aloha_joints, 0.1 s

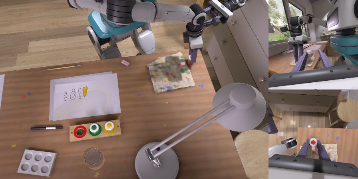R joints 112 -7 -114 83 -67 60 21, 428 126 803, 9 15 -99, 87 -50 0, 35. L joints 33 88 -64 107 -1 71 -121, 320 215 884, 0 -100 0, -100 0 0, 51. Torso joints 227. Base. Camera 824 -432 1629, -41 24 -88, 52 85 -1
[0.578, 1.544, -1.124, 1.874, -0.011, 1.245, -2.114, 0.40, 1.954, -0.116, -1.986, 1.445, -1.174, 1.038, 0.371, 0.28, 0.227, 0.000, 0.000, 0.000]

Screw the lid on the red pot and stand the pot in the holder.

[0.578, 1.544, -1.124, 1.874, -0.010, 1.245, -2.115, 0.40, 1.919, -0.205, -1.979, 1.281, -1.104, 1.187, 0.288, 0.19, 0.227, 0.000, 0.000, 0.000]
